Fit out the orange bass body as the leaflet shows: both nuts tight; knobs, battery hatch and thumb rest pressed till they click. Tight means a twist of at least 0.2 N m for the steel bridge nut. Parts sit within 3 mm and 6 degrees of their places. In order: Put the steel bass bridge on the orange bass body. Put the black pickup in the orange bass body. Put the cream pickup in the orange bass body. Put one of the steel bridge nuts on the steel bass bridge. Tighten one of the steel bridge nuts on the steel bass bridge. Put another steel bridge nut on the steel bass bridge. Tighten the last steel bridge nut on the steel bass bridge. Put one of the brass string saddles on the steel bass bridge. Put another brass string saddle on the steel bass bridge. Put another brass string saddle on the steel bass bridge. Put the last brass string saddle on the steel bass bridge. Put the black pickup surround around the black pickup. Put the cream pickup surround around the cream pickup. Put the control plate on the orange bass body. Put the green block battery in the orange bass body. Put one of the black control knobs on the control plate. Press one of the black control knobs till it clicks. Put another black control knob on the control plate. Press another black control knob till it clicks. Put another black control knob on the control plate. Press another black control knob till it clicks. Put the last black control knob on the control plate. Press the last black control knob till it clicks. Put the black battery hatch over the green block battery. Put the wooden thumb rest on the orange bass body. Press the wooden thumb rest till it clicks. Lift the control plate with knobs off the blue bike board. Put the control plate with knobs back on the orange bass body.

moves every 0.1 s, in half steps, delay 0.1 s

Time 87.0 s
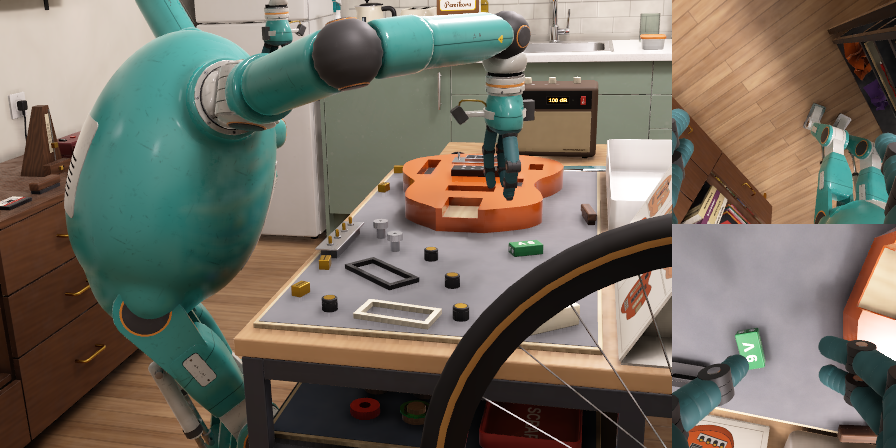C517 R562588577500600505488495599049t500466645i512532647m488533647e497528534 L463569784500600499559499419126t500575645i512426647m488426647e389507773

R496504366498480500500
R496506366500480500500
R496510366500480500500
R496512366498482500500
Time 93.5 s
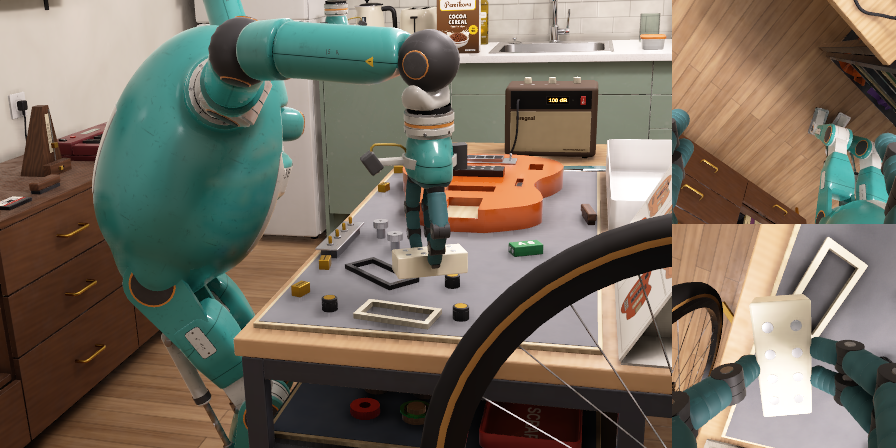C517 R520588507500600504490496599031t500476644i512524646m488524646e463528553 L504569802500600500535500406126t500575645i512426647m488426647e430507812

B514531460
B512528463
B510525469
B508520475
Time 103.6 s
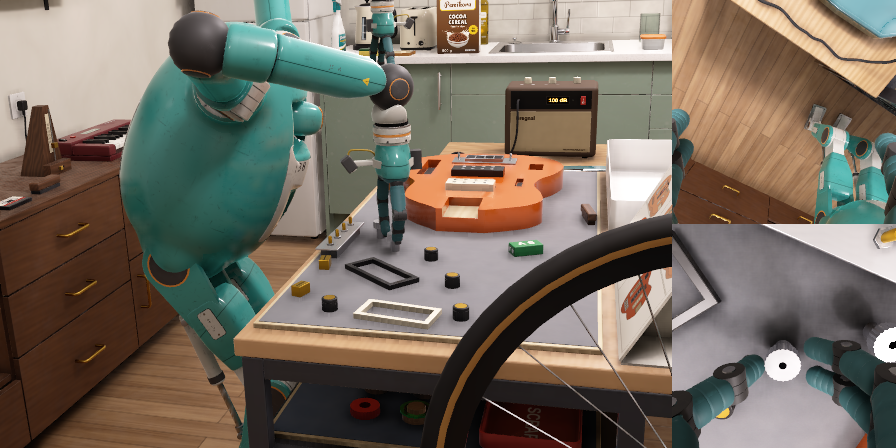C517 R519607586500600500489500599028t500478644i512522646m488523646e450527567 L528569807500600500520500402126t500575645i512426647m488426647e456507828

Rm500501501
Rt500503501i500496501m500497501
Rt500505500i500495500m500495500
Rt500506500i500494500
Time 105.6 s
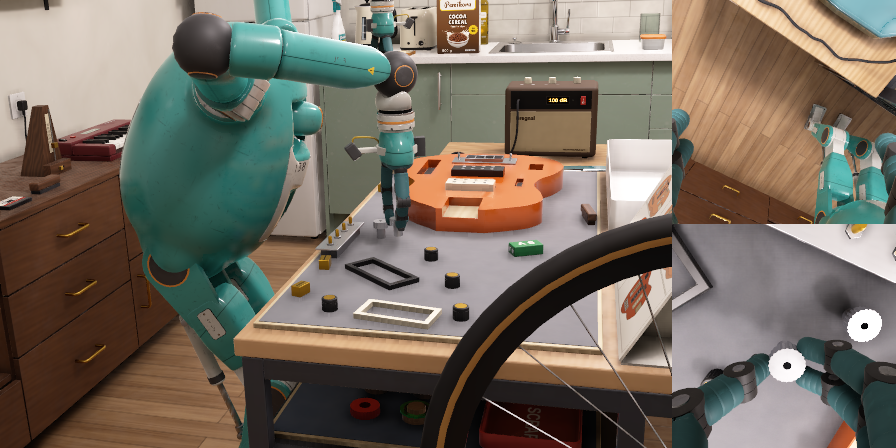C517 R523599593500600500485500599015t500483646i512517647m488515646e456530566 L528569807500600500520500402126t500575645i512426647m488426647e456507828

R560464600500456500500t500514495i500487496m500492497e604532507
R561470604500448500500t500515494i500486495m500491497
R563472605500442500500
R563478607500438502500
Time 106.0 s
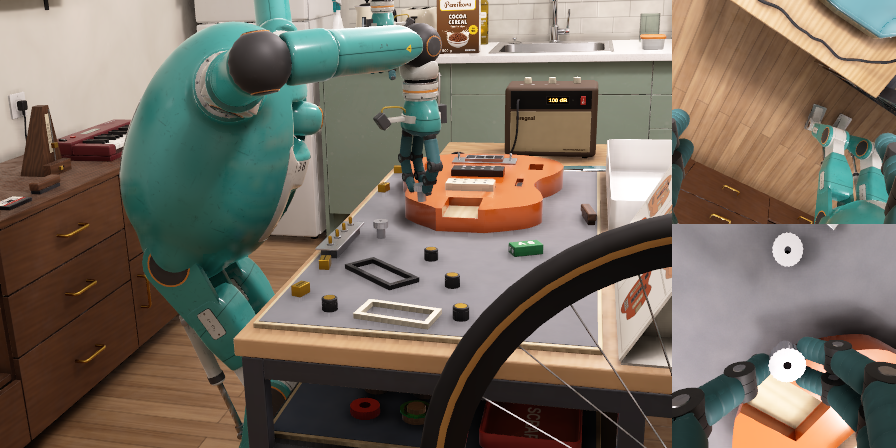C517 R536592615500600500453500588015t500484646i512517647m488515646e480537570 L528569807500600500520500402126t500575645i512426647m488426647e456507828

R563480607500438500500
R563484607500438500500
R563484607500436500500e601510573
R563488607502438500500e592506581
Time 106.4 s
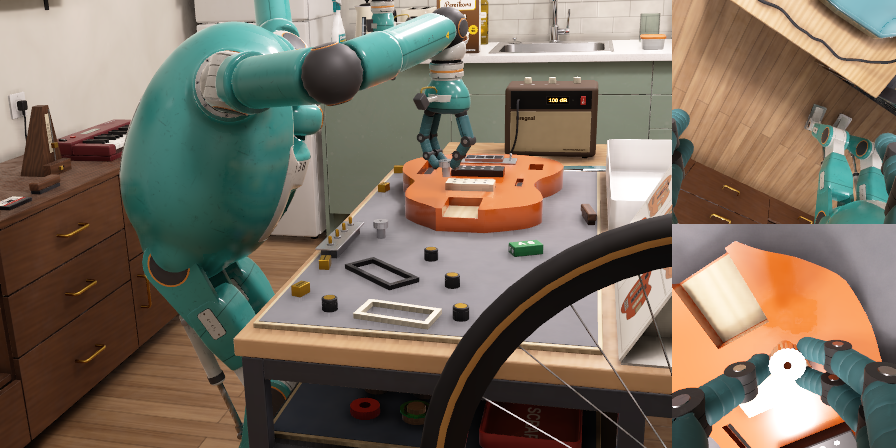C517 R550588638499600500418499557015t500484646i512517647m488515646e505541584 L528569807500600500520500402126t500575645i512426647m488426647e456507828

R563488607502440498500e584504589
R565492607500442498500e577504596
R567494606500446498500e568500602
R567498606500450500500e560498610
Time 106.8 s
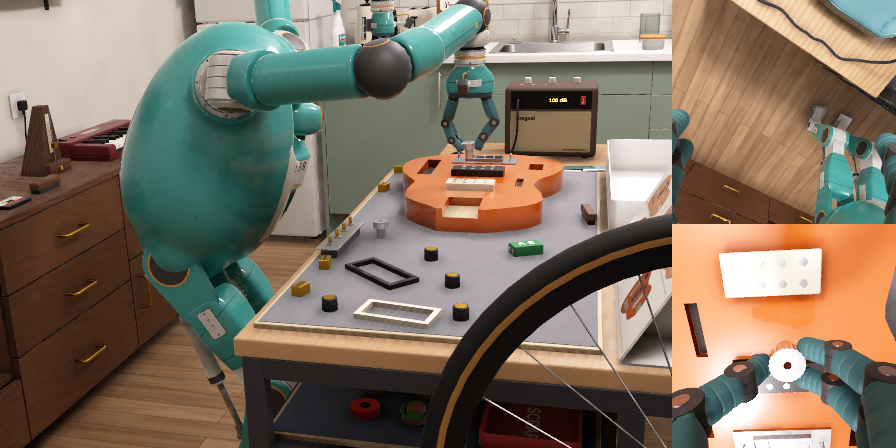C517 R562586658499600500402499522015t500484646i512517647m488515646e518542599 L528569807500600500520500402126t500575645i512426647m488426647e456507828

R567498606502458500500e550494614
R566504599502472498500
R563512587500486498500
R550514563500494498500
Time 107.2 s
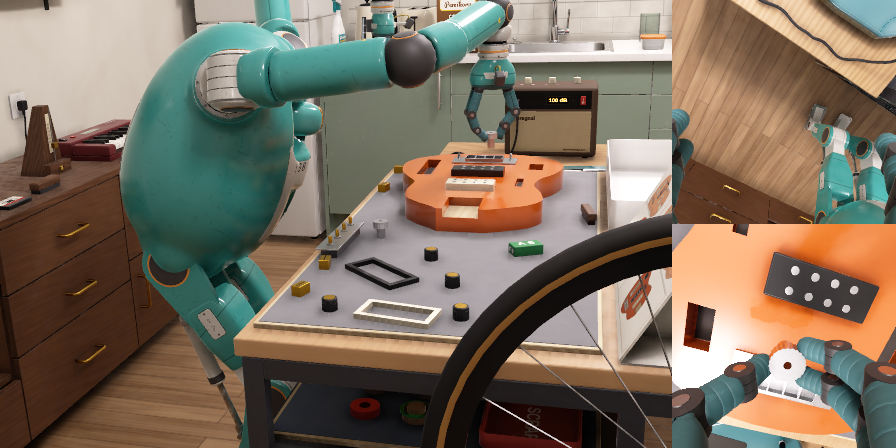C517 R578586683499600500401499490015t500484646i512517647m488515646e531541630 L528569807500600500520500402126t500575645i512426647m488426647e456507828

R534518536
R519512512
Rt500512495i500488495m500492497
Rt500510496i500489496m500494498
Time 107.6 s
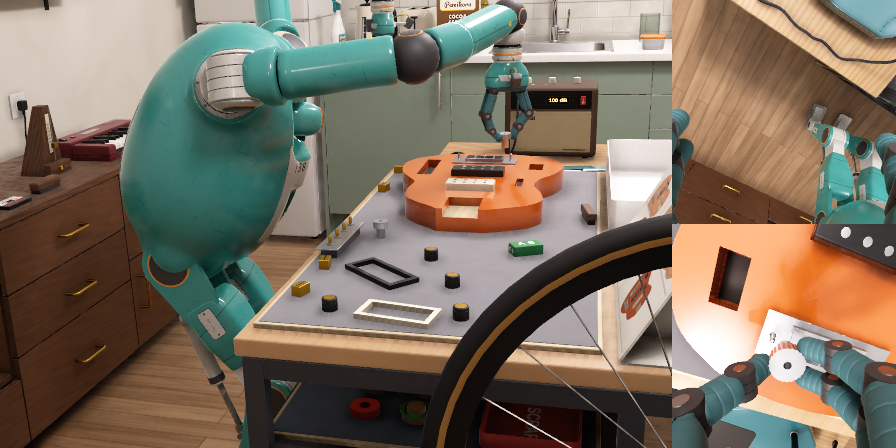C517 R584589690499600500401499488015t500484646i512517647m488515646e532542637 L528569807500600500520500402126t500575645i512426647m488426647e456507828

hold
R502500500
R504504499
R506506499
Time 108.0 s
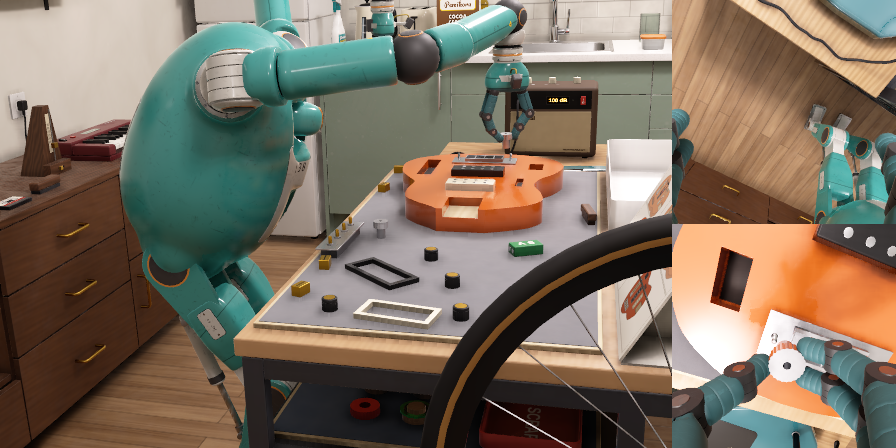C517 R584589690500600500401500489015t500483646i512517647m488515646e532542637 L528569807500600500520500402126t500575645i512426647m488426647e456507828

R508508500
R510508500502500500500
R508508500
R506508499
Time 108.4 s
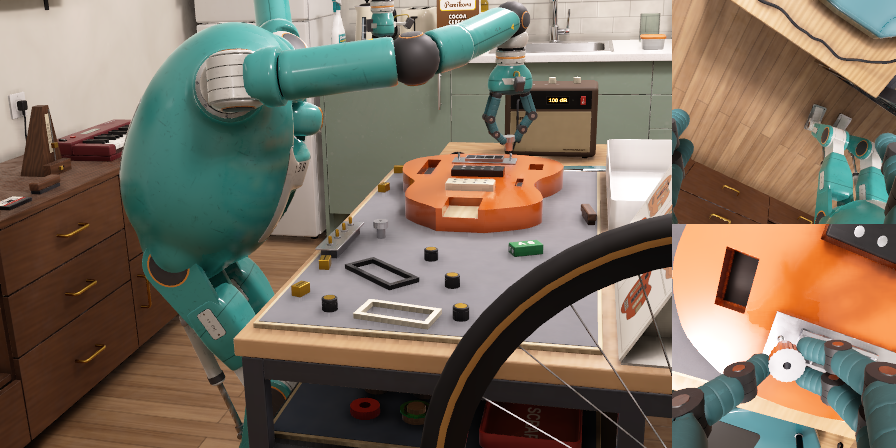C517 R586591690500600501401500489015t500483646i512517647m488515646e533543638 L528569807500600500520500402126t500575645i512426647m488426647e456507828

R502510500
R502512500
R502512500
R502512500
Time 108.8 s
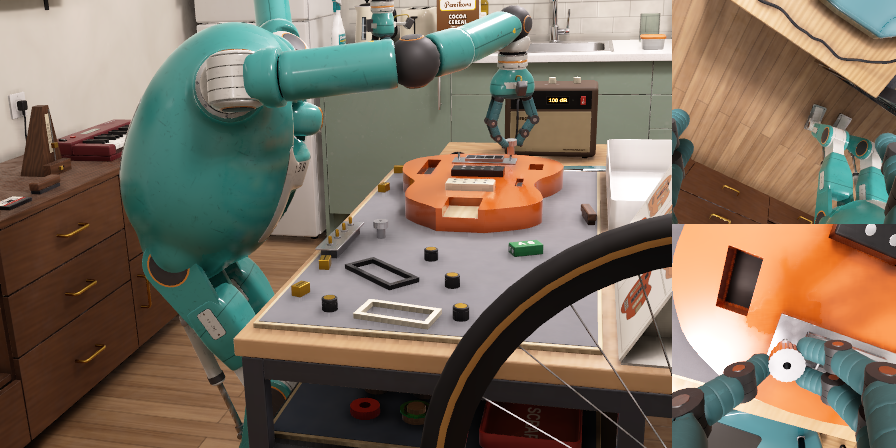C517 R587593690500600501401500489015t500483646i512517647m488515646e533544638 L528569807500600500520500402126t500575645i512426647m488426647e456507828

R500510502500500498500
R500510502
R502508500
hold
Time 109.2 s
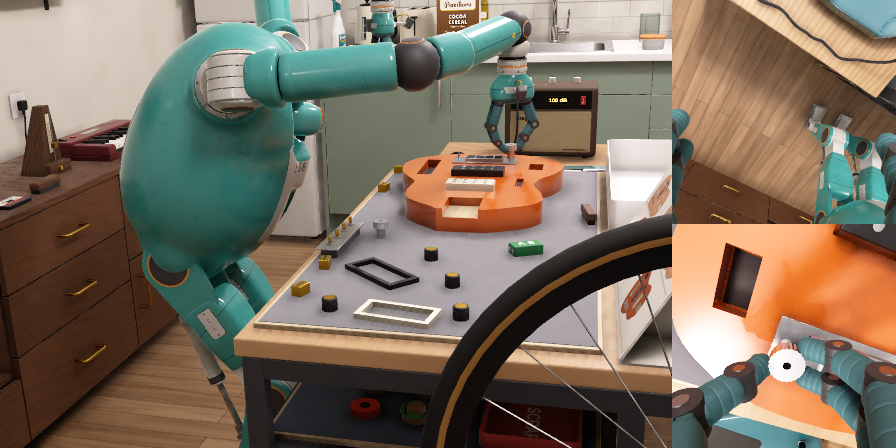C517 R587595690500600501401500489015t500483646i512517647m488515646e533545638 L528569807500600500520500402126t500575645i512426647m488426647e456507828

R500500500t500511496m500493498
Rm500493497
Rt500512495
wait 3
R502500500500548500500t500514495i500487496m500492497
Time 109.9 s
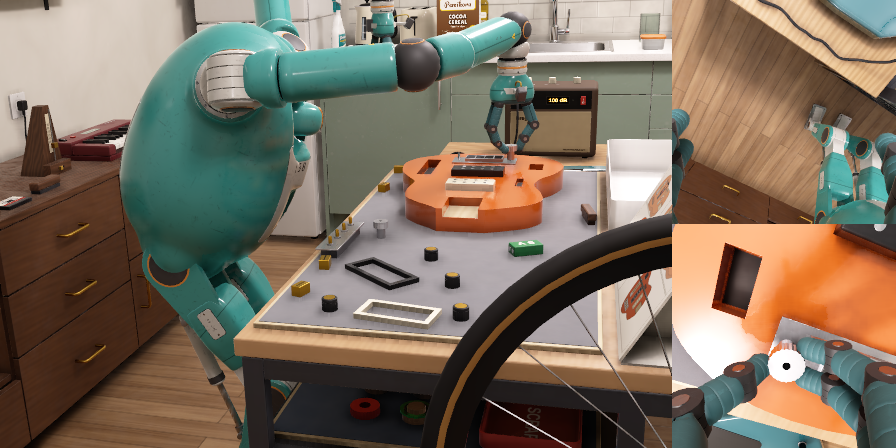C517 R587595690500600500401500489015t500483646i512517647m488515646e533545638 L528569807500600500520500402126t500575645i512426647m488426647e456507828

R502500500500598500500t500516493i500486495m500490496
R500500500500618500500
R500500500500620500500e500498502
R498500500500620500500t500514494i500487495m500492497
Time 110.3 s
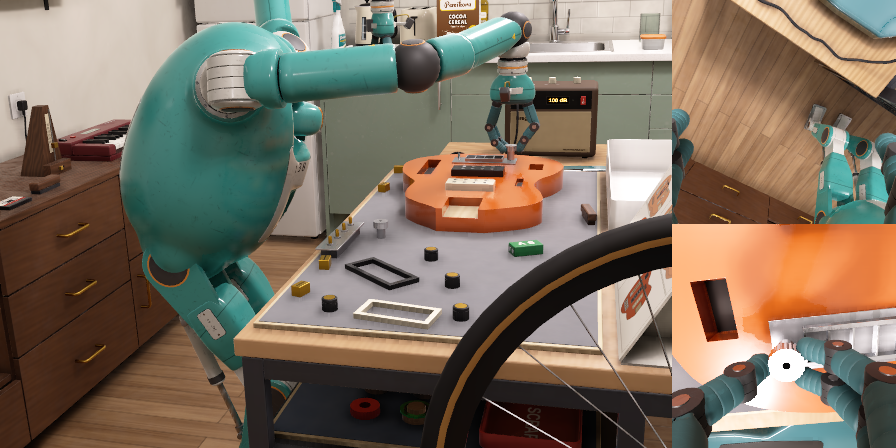C517 R587596689500600500415500553015t500483646i512517647m488514645e533546639 L528569807500600500520500402126t500575645i512426647m488426647e456507828

R498498500502620500500t500515494
R498498500502620500500i500487496
R498498500502620500500t500518493i500486496m500491497e502498500
R498498502500620500500t500520491i500484494m500489496
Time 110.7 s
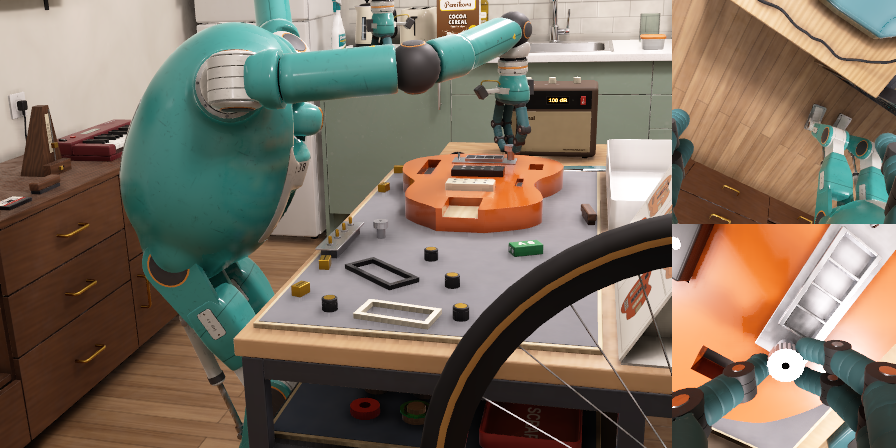C517 R587595689500600500487500599015t500483646i512516646m488514645e533546638 L528569807500600500520500402126t500575645i512426647m488426647e456507828

R498498502500620500500
R499500504502620500500i500484494
R499500504502620500500t500521491e500498500
R501498504502620500500
